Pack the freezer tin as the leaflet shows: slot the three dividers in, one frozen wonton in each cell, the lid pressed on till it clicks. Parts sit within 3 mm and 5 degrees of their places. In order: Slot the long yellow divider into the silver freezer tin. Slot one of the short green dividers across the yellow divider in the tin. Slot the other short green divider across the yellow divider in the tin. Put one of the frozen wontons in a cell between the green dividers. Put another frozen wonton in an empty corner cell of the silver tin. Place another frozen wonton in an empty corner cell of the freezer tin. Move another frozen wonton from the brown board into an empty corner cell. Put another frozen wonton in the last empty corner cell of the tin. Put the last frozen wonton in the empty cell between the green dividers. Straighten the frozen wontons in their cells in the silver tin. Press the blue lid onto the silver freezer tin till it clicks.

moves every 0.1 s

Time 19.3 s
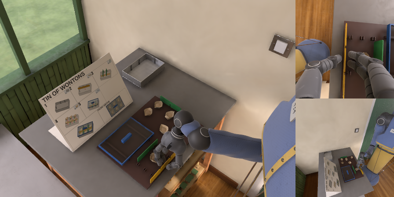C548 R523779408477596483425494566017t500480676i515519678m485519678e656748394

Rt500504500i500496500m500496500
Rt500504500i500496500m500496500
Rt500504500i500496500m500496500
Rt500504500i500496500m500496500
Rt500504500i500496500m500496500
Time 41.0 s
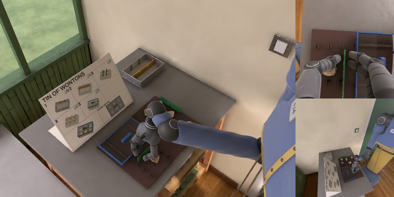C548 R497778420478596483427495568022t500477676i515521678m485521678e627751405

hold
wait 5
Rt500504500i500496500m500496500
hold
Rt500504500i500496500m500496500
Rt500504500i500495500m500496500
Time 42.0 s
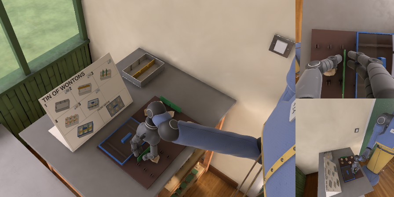C548 R497777420477596483427495568014t500481676i515518678m485518678e627751405

Rt500504500m500496500
Rt500504500i500495500m500496500
Rt500504500i500495500m500496500
Rt500504500i500495500m500496500
Rt500504500i500495500m500496500
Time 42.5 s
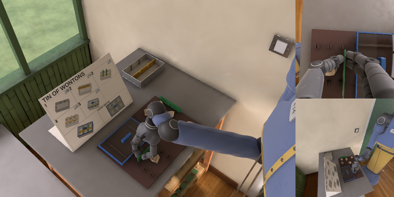C548 R497777420477596483427495568002t500487676i515511678m485512678e627751405

Rt500504500i500496500m500496500
Rt500503499i500498499m500498499
Rt500509495i500493496m500493496
Rt500516492i500487494m500488494
Rt500518491i500486493m500486494
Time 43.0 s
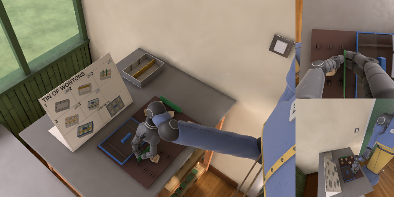C548 R497777420477596483427495568000t500489676i515509678m485510677e627751405

hold
Ri500486494
hold
hold
R500493499e498500507
R500485499e497500516
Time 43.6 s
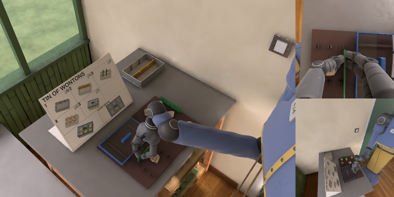C548 R497777419477596484427494568000t500489676i515509678m485510677e627751406

R501472499e496499527
R501462502500501500500e493497534
R502459515500505501500e492495538
R502462529501509502500e493495537
R501475543502514502500e498495529
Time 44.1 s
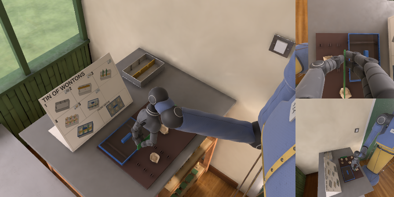C548 R498758427474596487432492573000t500489676i515509678m485510677e625749426

R502489553503518502500e503496522
R502495558504519503500e505496520
R502496558504519503500e504495522
R501496558504519502500
R500497559504519501500
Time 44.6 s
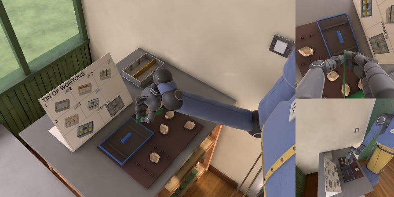C548 R498755458468595502462485591000t500489676i515509678m485510677e627747438

R499497559504519500500
R498497559503520500500
R497498558502519501500e490491526
R496499558502519500500e487491524
R495499559501519500500e483491522
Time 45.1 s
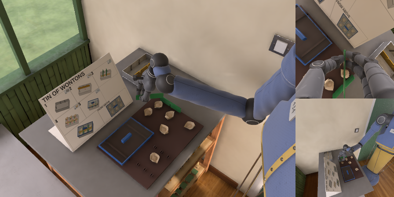C548 R497754492472594516497482598000t500489676i515509678m485510677e622742452

R494499558500518500500e479491520
R493500558500519500500
R492501557499519500500
R491502557498518501500
R490502558497518501500
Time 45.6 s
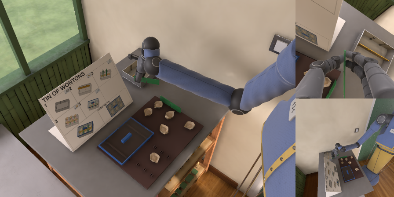C548 R493756525478595522532486594000t500489676i515509678m485510677e608737461

R489503558497518501500
R489503557497517502500
R490503552497517502500
R490503548498516502500
R493506538499512502500
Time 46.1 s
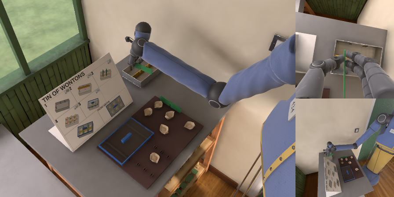C548 R487758557482596521561494579000t500489676i515509678m485510677e584730465

R495511525500508502500
R498511513501505501500
R499508503
R500504499
hold
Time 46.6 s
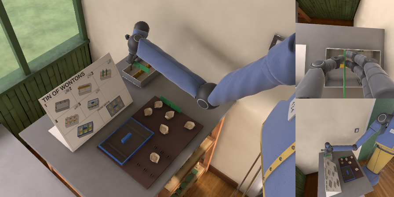C548 R486764565482596521567496574000t500489676i515509678m485510677e573728460

hold
hold
hold
hold
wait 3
R502496499
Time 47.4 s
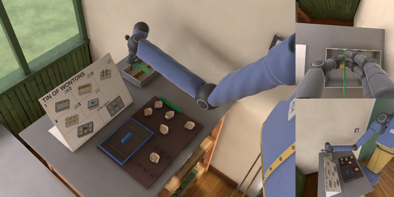C548 R486764564482596522567496574000t500489676i515509678m485510677e573728460

hold
hold
hold
R501498499501501500500
R502499500501503500500
R502501500500503499500
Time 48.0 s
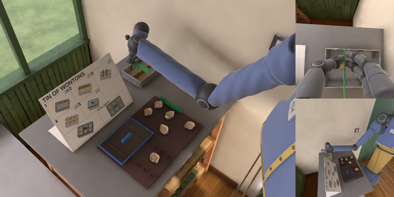C548 R486764565483596523569495573000t500489676i515509678m485510677e574728460

R501502499498501496500
R501503499497500495500
R502503500
R501503499499500499500
R499502499
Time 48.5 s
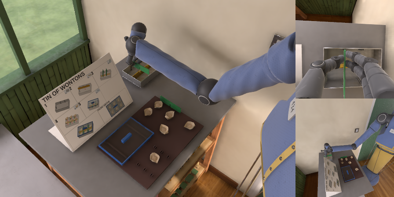C548 R486767565488597520569494572000t500489676i515509678m485510677e575726465

R499502500
R500503499
R501503499
R502503499501500501500e486499488
R502502498502500503500e486502482
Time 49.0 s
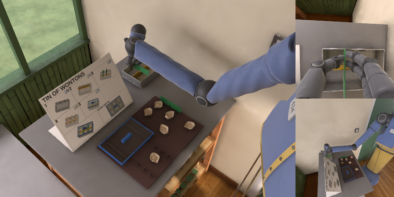C548 R486770565488597520569494572000t500489676i515509678m485510677e572726462

R502502497503500503500e488504480
R502502497503500502500
R502502498502501502500
R502503498
R502504498501500500500
